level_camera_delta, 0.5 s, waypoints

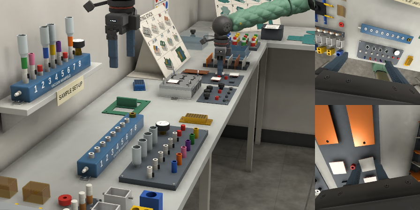R 284 657 2279, 0 100 0, 20 0 98, 39. L -91 349 1340, 0 100 0, 31 0 95, 110. Base. Camera 678, 0 34 94, 100 0 0

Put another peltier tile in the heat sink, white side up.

R481470483500501500494 L501500500500500500500 B500500500
